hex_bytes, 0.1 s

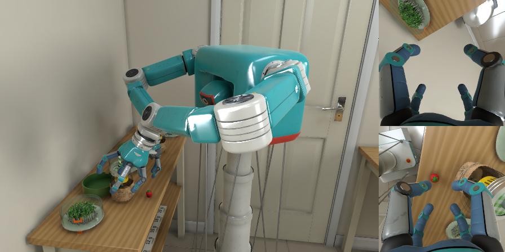R -163 543 961, -18 98 -8, -81 -10 58, 48, tips 0 -31 123, 30 0 123, 0 30 123, -31 0 123. L -203 415 692, -56 83 -7, 83 56 2, 93, tips 0 53 123, 52 0 123, 0 -53 123, -53 0 123. Base. Camera 1492, 0 35 94, 100 0 0

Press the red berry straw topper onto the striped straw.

7E67EE8957EC7DD80C9CB800800800800800800800800800800800800800800800800800800444800800800800800800800800800800800800800800800
